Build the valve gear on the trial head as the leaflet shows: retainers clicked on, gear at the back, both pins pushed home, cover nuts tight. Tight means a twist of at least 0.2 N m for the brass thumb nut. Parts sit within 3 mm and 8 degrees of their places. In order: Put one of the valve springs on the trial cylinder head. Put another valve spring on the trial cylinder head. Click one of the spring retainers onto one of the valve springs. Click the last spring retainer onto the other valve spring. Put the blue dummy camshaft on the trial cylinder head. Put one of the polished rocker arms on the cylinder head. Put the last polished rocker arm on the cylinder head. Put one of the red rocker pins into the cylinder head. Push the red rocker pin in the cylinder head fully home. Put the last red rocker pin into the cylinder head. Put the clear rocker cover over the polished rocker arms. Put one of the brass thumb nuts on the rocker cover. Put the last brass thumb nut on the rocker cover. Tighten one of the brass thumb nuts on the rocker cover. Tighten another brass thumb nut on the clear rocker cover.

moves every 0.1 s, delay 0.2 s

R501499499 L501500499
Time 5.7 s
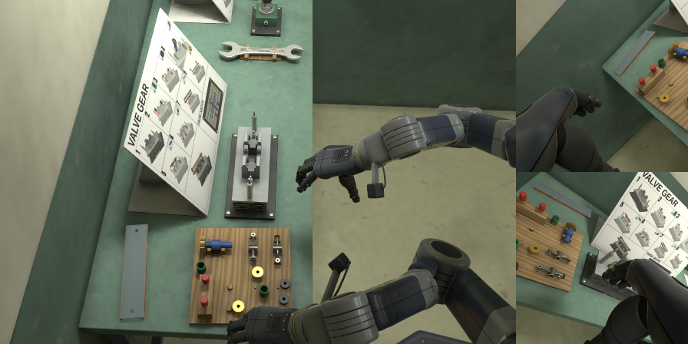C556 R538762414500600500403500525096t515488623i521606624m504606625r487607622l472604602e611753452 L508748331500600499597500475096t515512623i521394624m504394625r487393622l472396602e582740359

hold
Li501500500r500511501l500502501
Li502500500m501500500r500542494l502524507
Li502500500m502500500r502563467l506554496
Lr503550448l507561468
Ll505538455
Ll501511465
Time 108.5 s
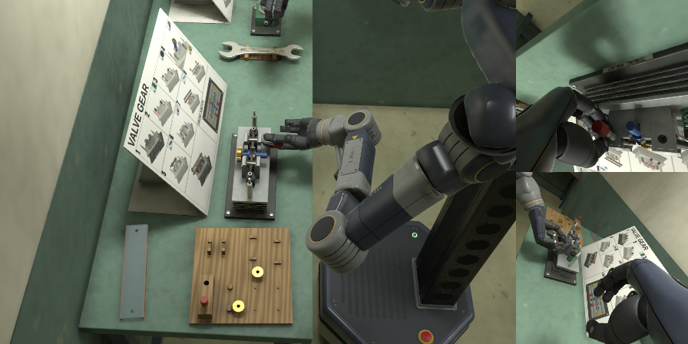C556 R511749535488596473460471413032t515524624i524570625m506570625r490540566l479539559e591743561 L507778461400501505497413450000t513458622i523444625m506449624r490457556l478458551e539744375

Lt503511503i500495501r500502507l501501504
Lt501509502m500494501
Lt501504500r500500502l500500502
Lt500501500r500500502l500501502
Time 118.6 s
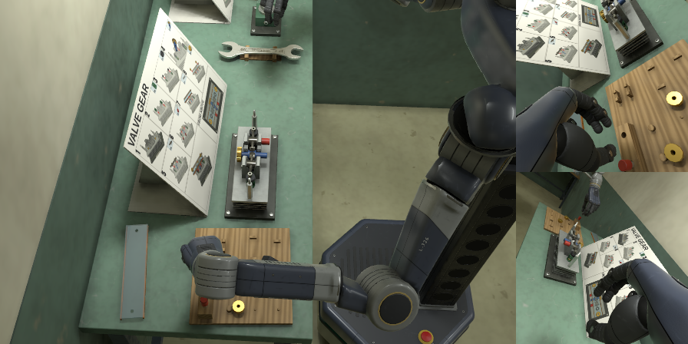C556 R511749535488596474460471413032t515524624i524570625m506570625r490540566l479539559e591743561 L475775368494600496526498403022t515471625i524434625m507435625r490459566l479460559e554739348

hold
L502500500499500501500
hold
L501500500
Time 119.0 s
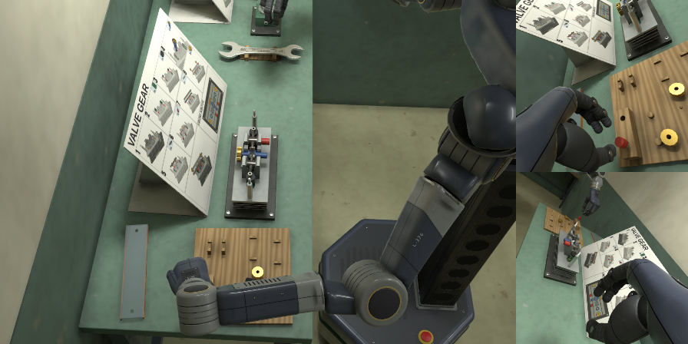C556 R511749535488596474460471413032t515524624i524570625m506570625r490540566l479539559e591743561 L473777363500600501530501405022t515471625i524434625m507435625r490459566l479460559e553737348

hold
hold
hold
L502499501
hold
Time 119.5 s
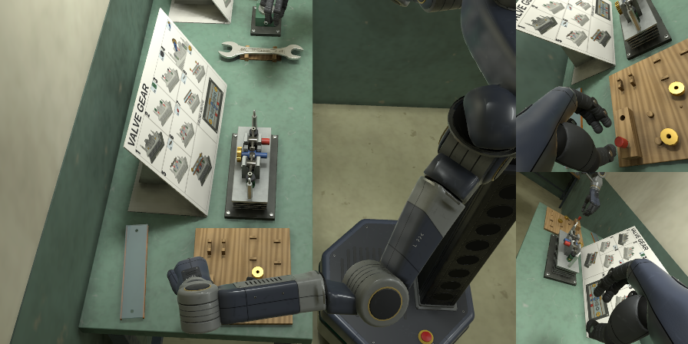C556 R511749535488596474460471413032t515524624i524570625m506570625r490540566l479539559e591743561 L473777364499600500530500405022t515471625i524434625m507435625r490459566l479460559e553737348

hold
hold
L500509500
L500519499
L501521499500500499500
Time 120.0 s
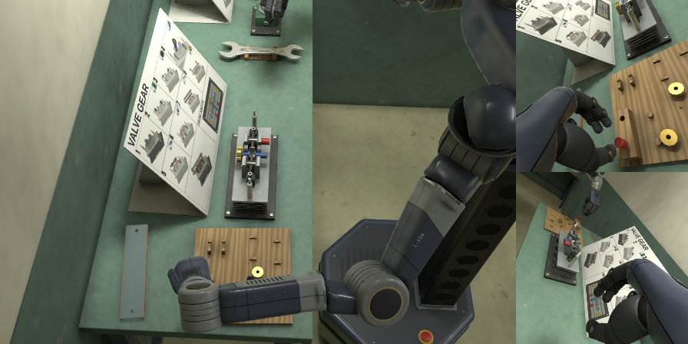C556 R511749535488596474460471413032t515524624i524570625m506570625r490540566l479539559e591743561 L474777364499600500530500405022t515471625i524434625m507435625r490459566l479460559e553738348

L501518499
L501514500
L501510500e500500500
hold
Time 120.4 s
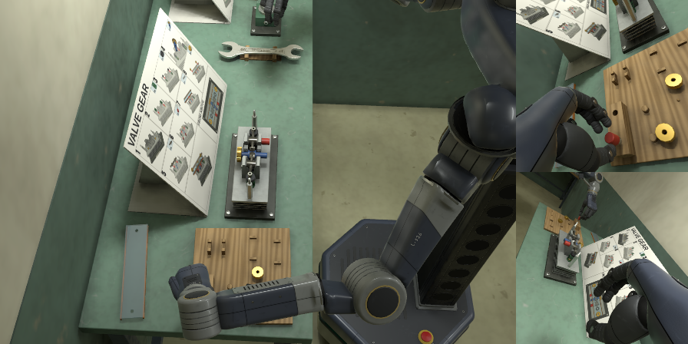C556 R511749535488596474460471413032t515524624i524570625m506570625r490540566l479539559e591743561 L473785363500600500530500405022t515471625i524434625m507435625r490459566l479460559e552739350

hold
L501499500
hold
Lt500495500i500504500m500504500
